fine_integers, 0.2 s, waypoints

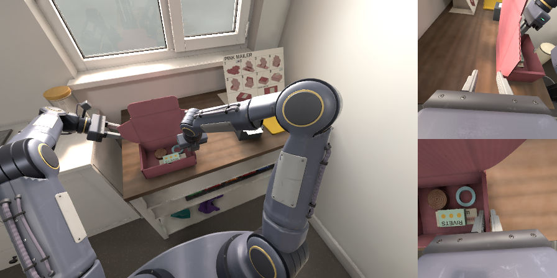R 501 -91 816, 34 2 -94, 5 -100 0, 14. L 623 173 876, 4 -82 -57, -100 -4 0, 42. Base. Head -18 47. Camera 49 -24 1357, 65 -21 -73, -31 -95 0
50099,-9120,81626,-30830,-693,-5435,1401,62253,17337,87605,16844,-16142,8775,4227,0,0,0,-3138,8187

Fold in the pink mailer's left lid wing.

50058,-9158,81559,-30834,-692,-5421,609,62256,17365,87591,16844,-16144,8773,4227,14,-7,-2,-3112,8192
